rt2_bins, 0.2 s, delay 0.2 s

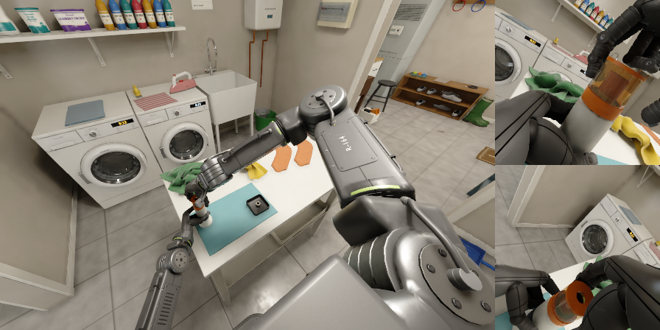R 512 -96 156, -1 -2 -100, 87 49 -2, 50, tips 12 8 104, 20 70 105, 5 71 105, -8 34 55, -18 33 50. L 519 -105 78, 22 -94 -26, -98 -22 -2, 22, tips 14 -21 104, 22 -53 104, 7 -57 105, -9 -37 47, -18 -35 43. Base. Head -33 43. Camera 123 -46 664, 61 -39 -69, -54 -84 0

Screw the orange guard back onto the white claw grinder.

0 129 128 128 127 128 170 97 128 128 128 128 128 128 128 128 128 128 128 128 128 128 128 128 128 128 128 128 128 232 128 128 128 128 128 128 128 128 128 128 128 128 128 128 128 128 128 128 128 128
